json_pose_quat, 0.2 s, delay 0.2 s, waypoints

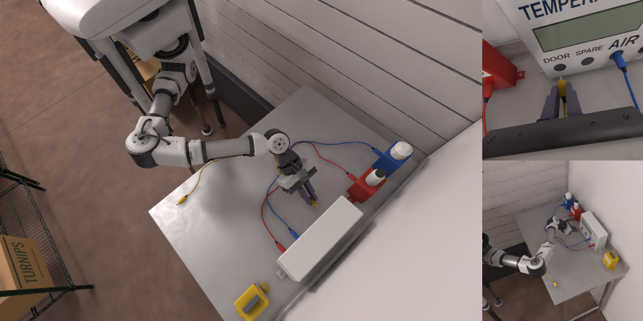R 870 -6 51, 74 -5 -67, -6 -100 2, 13. Base. Camera 920 -255 803, -37 23 -90, 69 72 -10
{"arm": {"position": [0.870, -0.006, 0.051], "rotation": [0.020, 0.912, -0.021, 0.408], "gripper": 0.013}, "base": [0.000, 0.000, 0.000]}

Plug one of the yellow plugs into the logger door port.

{"arm": {"position": [0.888, -0.008, 0.049], "rotation": [0.020, 0.912, -0.019, 0.409], "gripper": 0.000}}
